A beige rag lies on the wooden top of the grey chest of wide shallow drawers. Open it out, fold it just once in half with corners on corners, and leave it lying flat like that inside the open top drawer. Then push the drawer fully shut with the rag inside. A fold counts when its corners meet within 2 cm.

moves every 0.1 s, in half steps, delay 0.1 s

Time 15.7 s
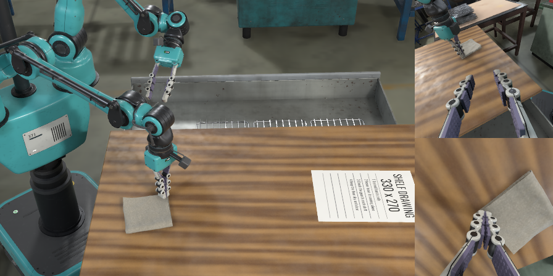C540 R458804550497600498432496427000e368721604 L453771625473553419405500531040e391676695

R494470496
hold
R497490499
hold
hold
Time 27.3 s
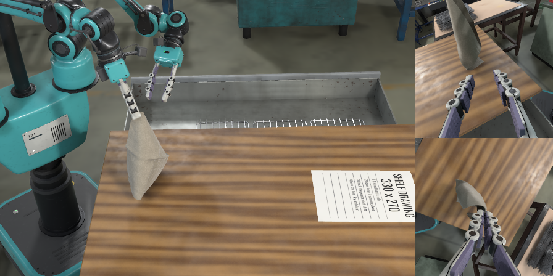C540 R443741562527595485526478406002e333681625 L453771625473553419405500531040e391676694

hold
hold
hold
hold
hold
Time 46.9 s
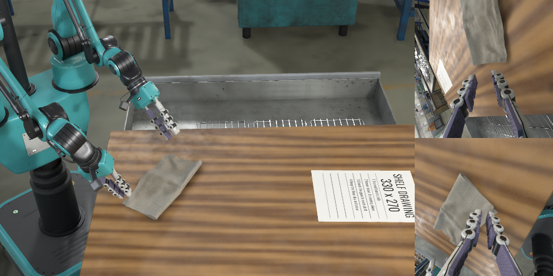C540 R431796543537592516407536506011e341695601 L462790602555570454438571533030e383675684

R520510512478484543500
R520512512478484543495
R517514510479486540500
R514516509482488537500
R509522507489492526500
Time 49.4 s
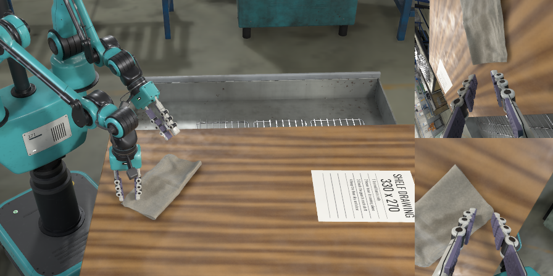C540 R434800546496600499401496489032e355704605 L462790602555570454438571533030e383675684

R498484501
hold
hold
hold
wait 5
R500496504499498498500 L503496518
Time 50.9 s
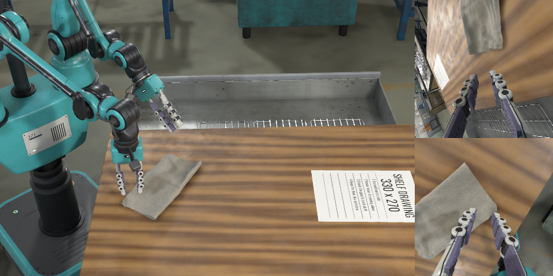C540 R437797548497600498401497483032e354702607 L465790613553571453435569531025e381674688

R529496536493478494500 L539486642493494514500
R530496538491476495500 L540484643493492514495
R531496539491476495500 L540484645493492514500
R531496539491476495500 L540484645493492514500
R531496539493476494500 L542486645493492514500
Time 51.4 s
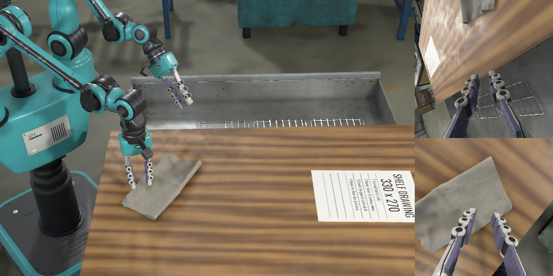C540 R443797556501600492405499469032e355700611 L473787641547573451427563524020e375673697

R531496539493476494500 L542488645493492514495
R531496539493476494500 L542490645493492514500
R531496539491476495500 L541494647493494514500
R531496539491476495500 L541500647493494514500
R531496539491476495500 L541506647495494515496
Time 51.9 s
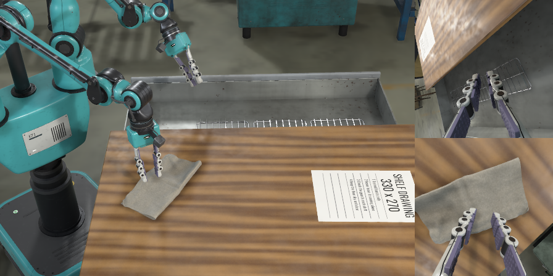C540 R449797563506599488411500453032e356699615 L482786670542574448420557517015e378673699

R531496539493476494500 L540514645495492515500
R531496539493476494500 L538520644493492516500
R531496539493476494500 L538526644493492516500
R531496541493476494500 L538532644493492516497
R531494539491476495500 L538534644493494516500
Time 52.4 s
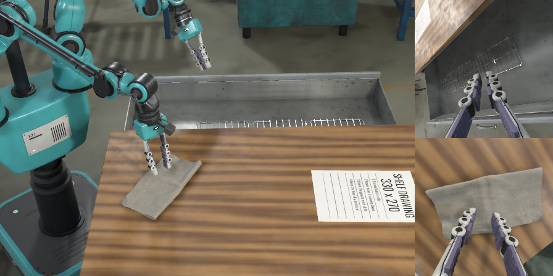C540 R456796571512598484420500440032e357698619 L490789698537575446414550511008e392676707

R531494539491476493500 L538536644493494516500
R531494539491476493500 L535538643494494517500
R531496539493476492500 L537538642494492517495
R531496539493476494500 L536542639493492516500
R531496539493476494500 L533552633493492516500
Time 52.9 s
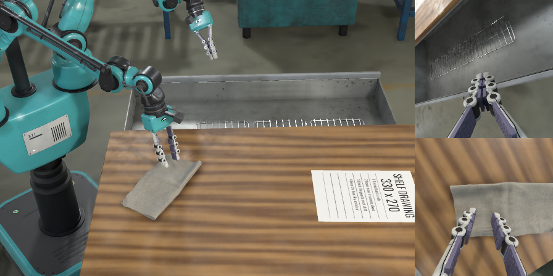C540 R463796579519596481431499427032e357697623 L498797726531576443409541504000e408685721

R531496539493476494500 L528578609
R531496539493476494500 L522602582497496508500
R527496536493478494500 L512622547500498504500
R523496532494482496500 L504624520
R519496525494486496500 L500606504
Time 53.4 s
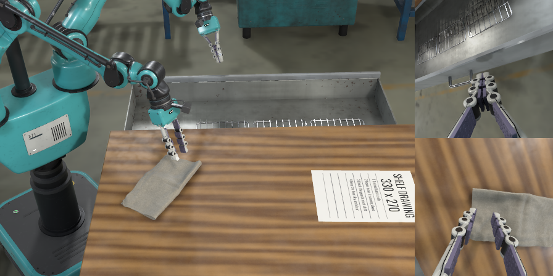C540 R469796586525595480444498417032e358697626 L503815744528576442406535500000e421700736

R513496516497490497500 L497578497
R506496510 L497546497
hold
R499496503500498500500
hold
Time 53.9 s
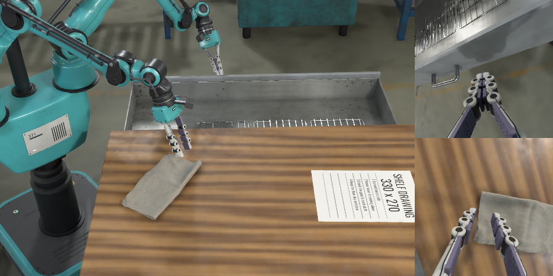C540 R472796589528594479448497415032e359697627 L503828744528577442406535500000e428710741

hold
hold
R497512499500498500500
R499528498500496500500
R500540496500494500500
R500544496
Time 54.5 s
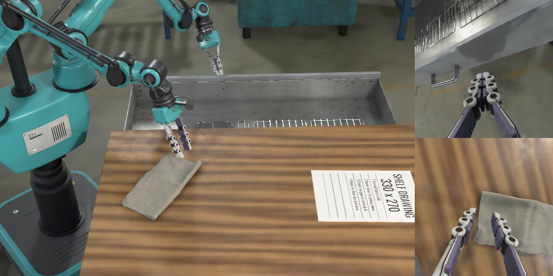C540 R472798589528594480449496414032e360698627 L503828744528577442406534500000e428710741

R499540498499496498500
R497532499499498498491
R496520495
R493508492500500500482
R491504488
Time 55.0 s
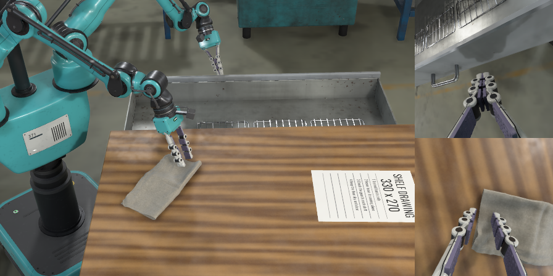C540 R472806588529594480451496413032e362701626 L503828744528577442406534500000e428710741

R493504488500500500490
R493504488
R493502488502500499495
R493504488502500499495
R493504488
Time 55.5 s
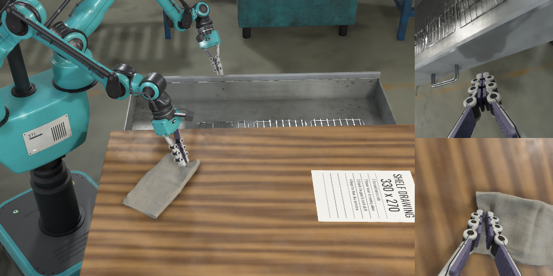C540 R471806586529594480452496413004e362701625 L503828744528577442406534500000e428710741

R494506491
hold
R496506495500500500490
R499504496
R497496497
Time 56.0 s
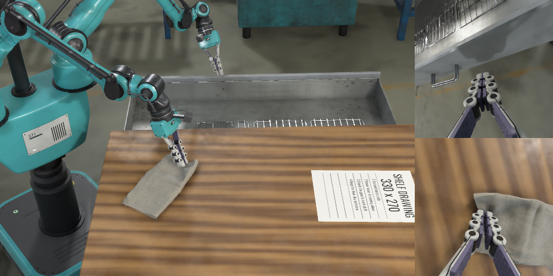C540 R470806585529594481452497412003e362701625 L503828744528577442406534500000e428710741

R496484495
R496468495
R494452496
R494448496
R495454498
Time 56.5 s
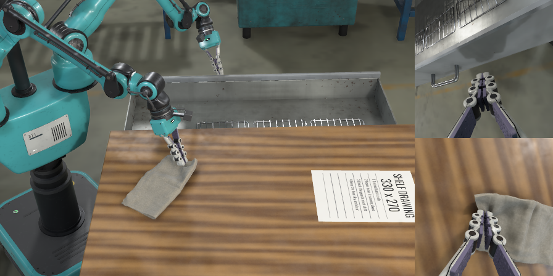C540 R470803584529594481452497413003e360699625 L504828744528577442406534500000e428710741

R497468497
R497482499
hold
hold
hold
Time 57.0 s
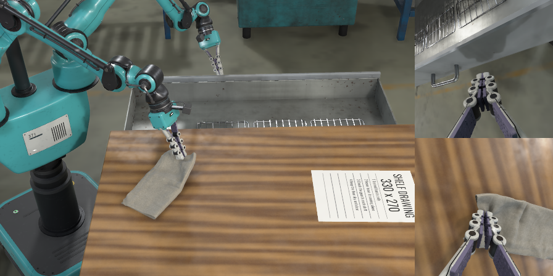C540 R470797584529594481452497413003e358697625 L503828744528577442406534500000e428710741

R498490501503492501500
R498482501507482502500
R498468501511470500500
R496454500513464499500
R496438500515460500500
R496424501515458500500
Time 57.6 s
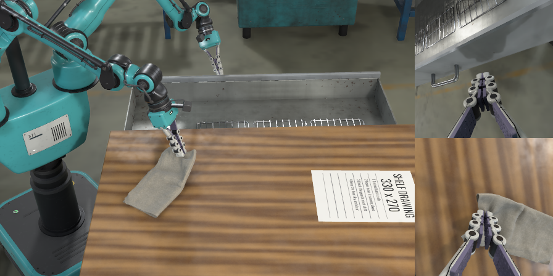C540 R470794584530595489463501407003e357696624 L503828744528577442406534500000e428710741

R498410501515456500500
R497396503514458499500
R496386506514462499500
R494380513513468499500
R493384524
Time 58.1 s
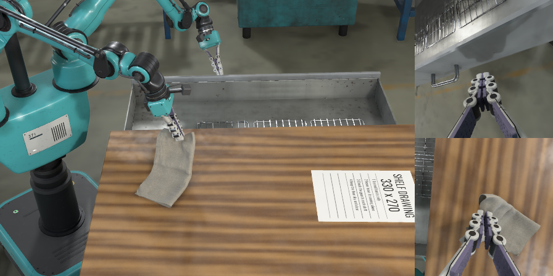C540 R470777584530595507490510401003e354695621 L503828744528577442406534500000e428710741

R491390536
R485400553502496499500
R478410569
R473422584
R467434597
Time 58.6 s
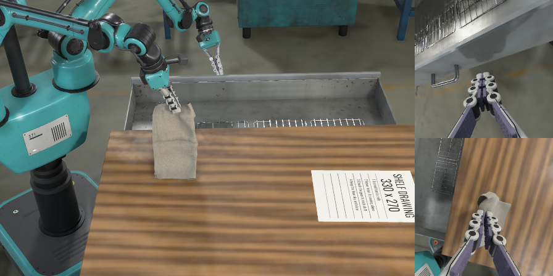C540 R468756592529595513499514401003e350691623 L503828744528577442406534500000e428710741

R461448608
R457460618
R454468624
R453474626
R454480628
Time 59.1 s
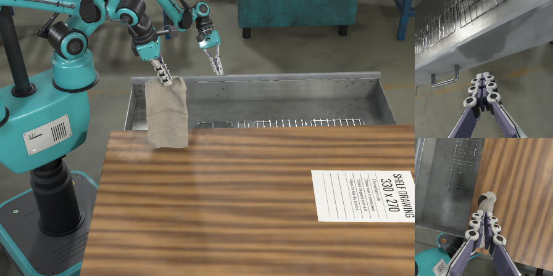C540 R461746613530595513499514401003e339683633 L503828744528577442406534500000e428710741

R455486625
R458498616
R463514603
R467534586
R473552569
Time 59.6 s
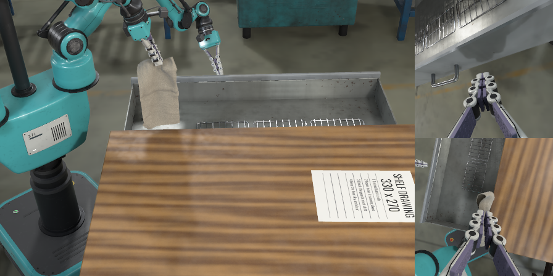C540 R454745637530595513499514401003e328678640 L503828744528577442406534500000e428710741

R478570547
R483586533
R490602517
R494612511
R497616514
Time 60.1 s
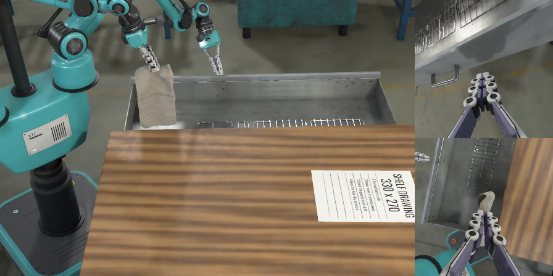C540 R450759646530595513499514401003e326677642 L503828744528577442406534500000e428710741

R496616523
R495612536505500502500
R494608550509498505500
R496602566514498507500
R495598579516498509500
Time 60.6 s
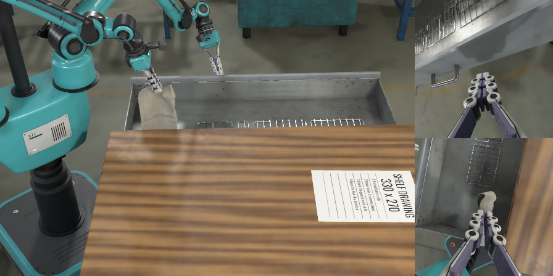C540 R450783651529595515499516401003e335680643 L503828744528577442406534500000e428710741

R495594590514498507500
R493592595
R492590598
R492590598503500501500
R491590596
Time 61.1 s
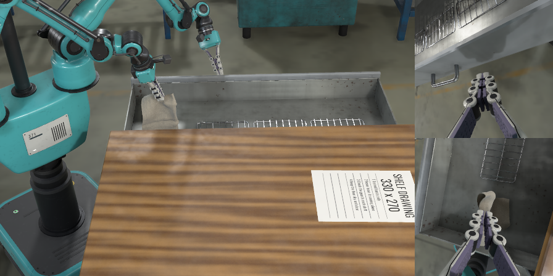C540 R449802668525594522499523403003e347687647 L503828744528577442406534500000e428710741

R493592595
R491592596
R491592596
R491588596
R494584593
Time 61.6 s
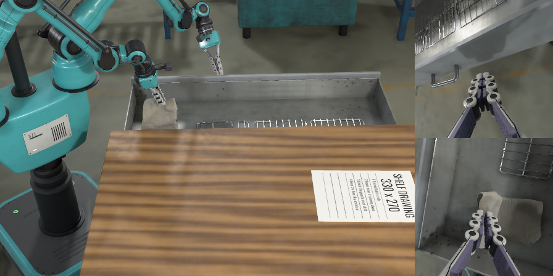C540 R448821687525594523499524403003e358696656 L503828744528577442406534500000e428710741

R495574584
R493566576
R493554563
R495544552
R497530540
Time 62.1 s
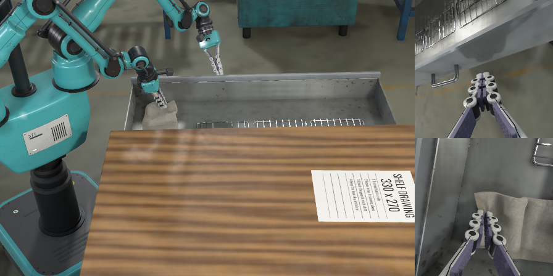C540 R448837704525594523499524403003e366707666 L503828744528577442406534500000e428710741

R498520529500500500511
R497506520
R495498515500500500525
R496492512
R496490510
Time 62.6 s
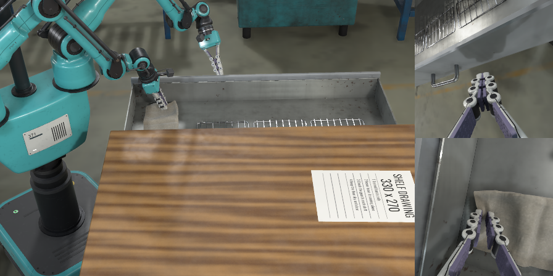C540 R447841710525594523499524403019e368711670 L503828744528577442406534500000e428710741

R497490508
hold
hold
R498496501
hold
hold
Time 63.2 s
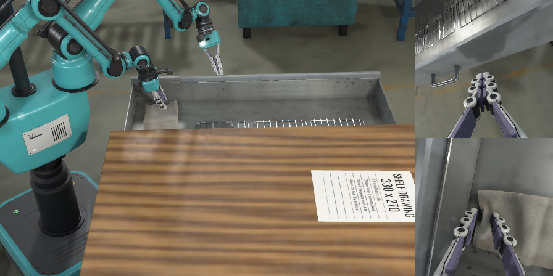C540 R447840711524594523499524403028e367710670 L503828744528577442406534500000e428710741

R498482501
R497464499
R498440494
R497422486500500500503
R497404471497500499500
R498392456497500497503
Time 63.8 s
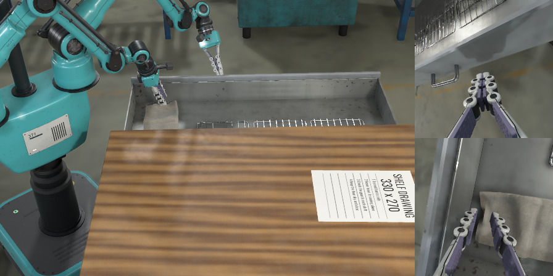C540 R447833710524594523499524403029e364705669 L503828744528577442406534500000e428710741

R498382441494500496500
R496380431494500496500
R494384419491500495500
R489392407491500495504
R486406394491500495500
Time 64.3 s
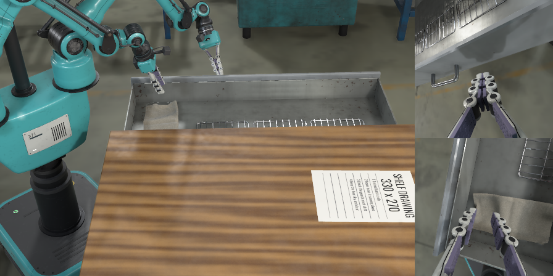C540 R447811699526595520499520402032e352692661 L503828744528577442406534500000e428710741

R481420383491500495500
R477438371491502495500
R473452367492502497500
R470460364490502497500
R470464364490500497504
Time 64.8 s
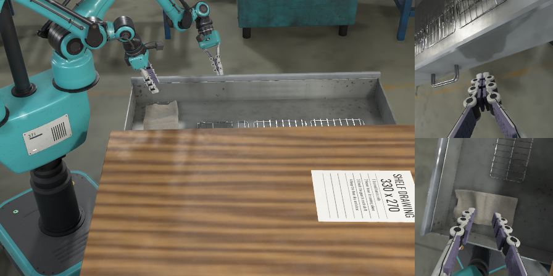C540 R444796677529595514500515401036e339682651 L503828744528577442406534500000e428710741

R471466367490500497500
R473470377492500497500
R478476401
R482482428495502498500
R489488457
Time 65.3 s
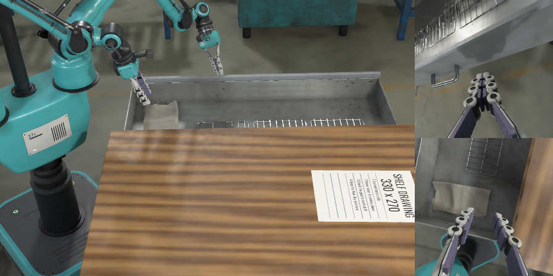C540 R439791652530595510500511401040e330678644 L503828744528577442406534500000e428710741

R494492479
R497494493497500499500
hold
hold
hold
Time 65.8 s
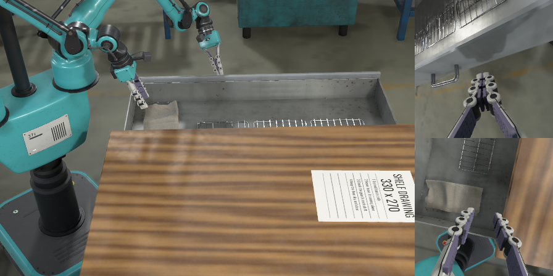C540 R438789646531595508499509400040e328678643 L503828744528577442406534500000e428710741

R496506506500510504497
R496516510501522508492
R496528517501534514500
R497534519500542517490
R495536521502546521500
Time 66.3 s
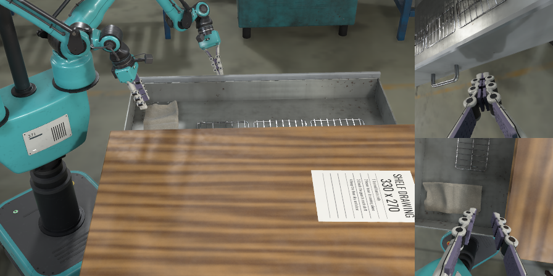C540 R437792648527596505487509401029e330678643 L503828744528577442406534500000e428710741

R495536521500546522495
R495536521502548521500
R495538521502548521495
R497538520502548521500
R497540519500546522495
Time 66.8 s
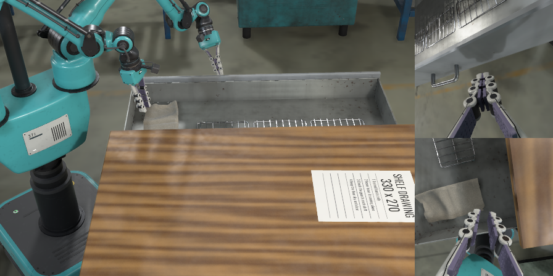C540 R437800652514599499456506411017e340682646 L503828744528577442406534500000e428710741

R496540517500546522500
R496542517501546519497
R496548517500538517500
R498560516501528513500
R500580515501516508500
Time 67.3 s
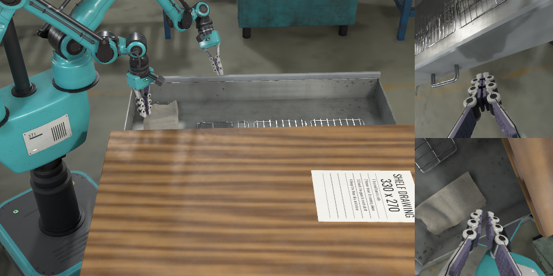C540 R437809655500600497431498428008e350689648 L503828744528577442406534500000e428710741

R501600514501508504492
R502610510500504500500
R501612508
R500594504
R499572503
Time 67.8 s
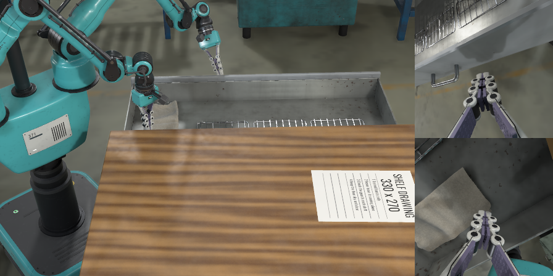C540 R438830657498600498427497432000e363699650 L503828744528577442406534500000e428710741

R498542501
R498520501
hold
hold
hold
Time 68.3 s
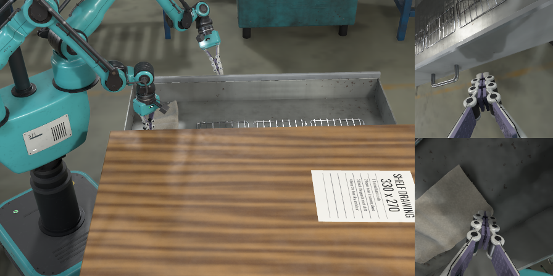C540 R438837658498600498427497432000e368705651 L503828744528577442406534500000e428710741

R498506501
R498514501
R498522501
R497526499
R497526499
R497524499500500500510
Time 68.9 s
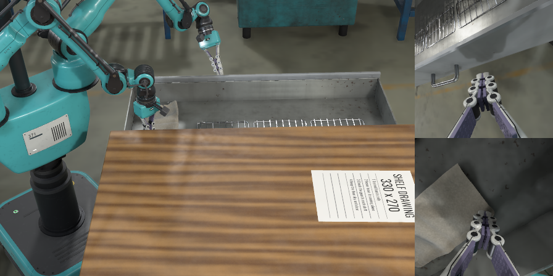C540 R438841658498600498427497432000e370707651 L503828744528577442406534500000e428710741

R495514498501500502508
R494504496501500502514
R491502493
R491502493500500500515
R488502492
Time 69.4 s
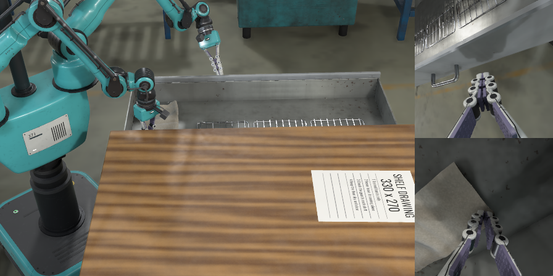C540 R437843657497600498427497432012e371709651 L503828744528577442406534500000e428710741

R490502491500500500506
R490500491
R491500493
R491500495
R494498496
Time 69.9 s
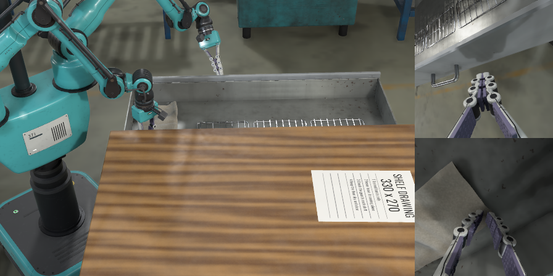C540 R436843656498600498427497432025e371708650 L503828744528577442406534500000e428710741

R495484498
R496466500500500500497
R498446512500504500496
R497434529502510499500
R497448562504522500500
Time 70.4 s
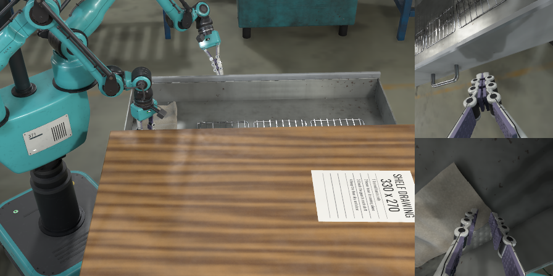C540 R435840656497600498427497432024e368706650 L503828744528577442406534500000e428710741

R496470592507534502500
R495490616510542503500
R495500629512548502496
R495504633513550501500
R496506635513550501500
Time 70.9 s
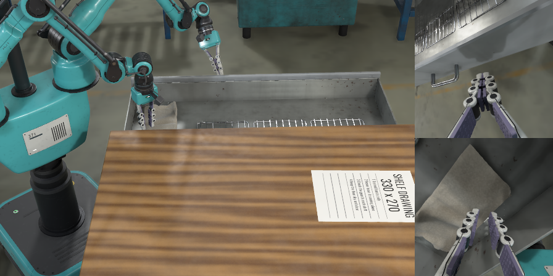C540 R435834673496600503414498449020e365703656 L503828744528577442406534500000e428710741

R496506635513550501500
R496506635513550501495
R495506633513550501500
R494506627513546501500
R496504605512538502500
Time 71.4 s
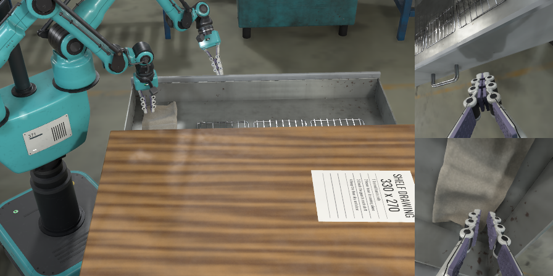C540 R435836699498599512402500481015e365706666 L503828744528577442406534500000e428710741

R495502579509530501500
R498500548
hold
hold
hold
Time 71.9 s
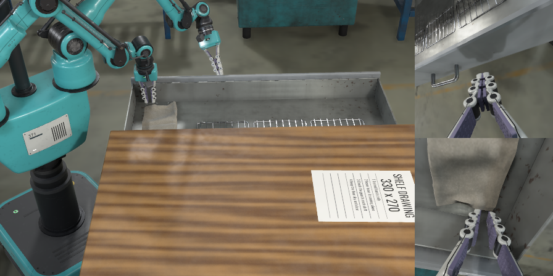C540 R434837714500599517400500500015e365709672 L503828744528577442406534500000e428710741

hold
R493506498503500501500
R490516497504500500500
R488524496506500500500
R490528497
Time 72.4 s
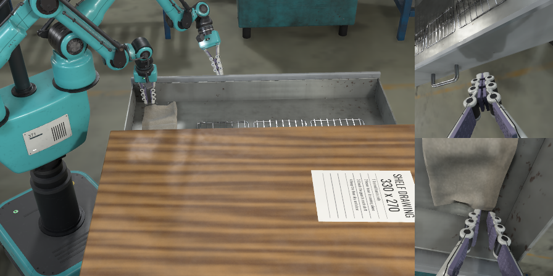C540 R434838714500598519400500500015e365709672 L503828744528577442406534500000e428710741

R493526498504500500500
R496524500503500501495
R500516500
R502508499500500500493
R503508501
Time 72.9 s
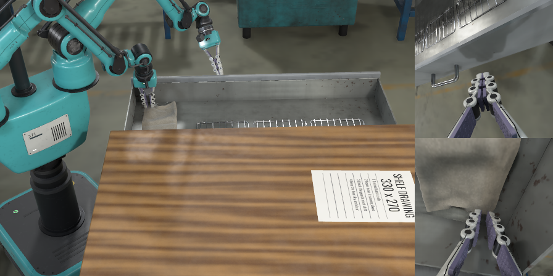C540 R433843714500598521400500500007e367712672 L503828744528577442406534500000e428710741

R504508500
R507508502
R507508502
hold
R504508500500500500495
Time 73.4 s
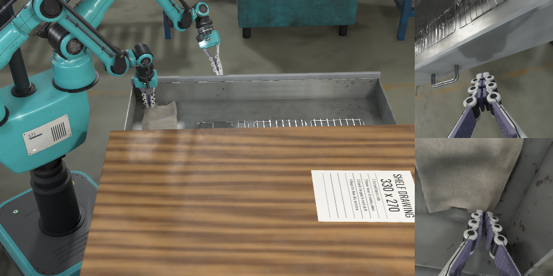C540 R434843714500598521400500500006e368713672 L503828744528577442406534500000e428710741

hold
hold
R503500501
R504492500
R509488501
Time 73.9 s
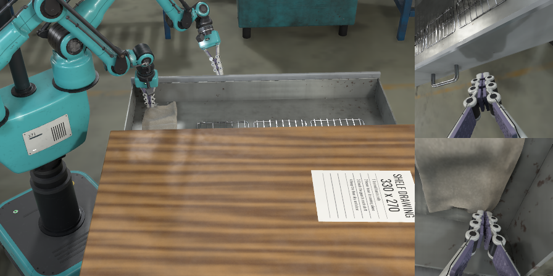C540 R434843714499598521400499500002e368713672 L503828744528577442406534500000e428710741

R511486500
R511494500
R509500501499500498513
R505500502
R500494500500500500521
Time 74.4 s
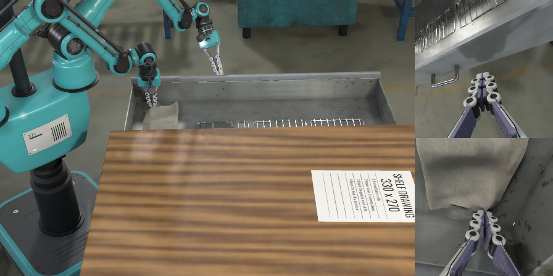C540 R437842714500598521400500500001e368713672 L503828744528577442406534500000e428710741

R496488500
R494482500500500500503
R496470500
R496458500499500498503
R497440493499498498500
